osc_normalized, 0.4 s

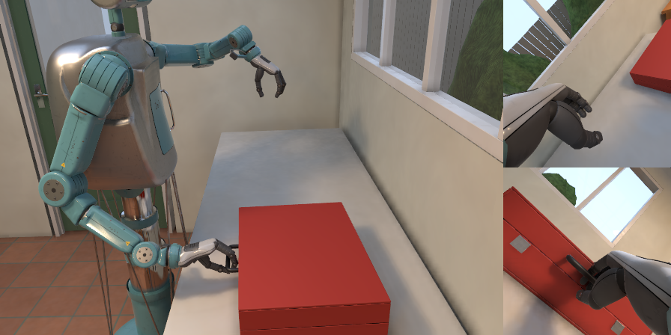R 308 -345 77, 71 -2 -71, 71 -2 71, 10, tips 16 35 123, 21 62 125, 3 58 124. L 480 199 423, 0 0 -100, -95 31 0, 41, tips 15 -19 124, 21 -75 125, 4 -75 125. Base. Camera 341 -1283 749, 4 92 -38, 100 -6 -5

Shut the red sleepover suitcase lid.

[-0.027, 0.000, -0.008, 0.000, 0.000, 0.000, 0.32, 0.000, -0.073, 0.003, -0.004, 0.051, 0.006, 0.006, 0.046, 0.009, 0.000, 0.000, 0.000, 0.000, 0.000, 0.000, 0.14, 0.000, 0.000, 0.000, 0.000, 0.000, 0.000, 0.000, 0.000, 0.000, 0.000, 0.000, 0.000]
